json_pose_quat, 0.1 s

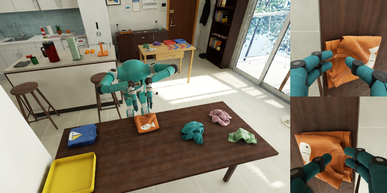R 597 -61 91, 42 6 -91, -91 0 -42, 23, tips 0 -21 145, 12 18 147, -12 19 147. L 594 72 95, 41 -5 -91, 91 1 41, 22, tips 0 20 146, 12 -19 146, -12 -19 146. Base. Camera 1633 -153 959, -81 14 -58, 20 98 -5
{"right": {"position": [0.597, -0.061, 0.091], "rotation": [0.171, -0.694, 0.687, -0.132], "gripper": 0.023, "thumb": [0.000, -0.021, 0.145], "index": [0.012, 0.018, 0.147], "middle": [-0.012, 0.019, 0.147]}, "left": {"position": [0.594, 0.072, 0.095], "rotation": [0.167, 0.693, 0.689, 0.133], "gripper": 0.022, "thumb": [0.000, 0.020, 0.146], "index": [0.012, -0.019, 0.146], "middle": [-0.012, -0.019, 0.146]}, "base": [0.000, 0.000, 0.000]}

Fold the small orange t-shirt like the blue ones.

{"right": {"position": [0.627, -0.062, 0.083], "rotation": [0.144, -0.699, 0.693, -0.103], "gripper": 0.024, "index": [0.012, 0.019, 0.147], "middle": [-0.012, 0.021, 0.147]}, "left": {"position": [0.623, 0.073, 0.086], "rotation": [0.137, 0.698, 0.695, 0.105], "index": [0.012, -0.020, 0.147], "middle": [-0.012, -0.020, 0.147]}}
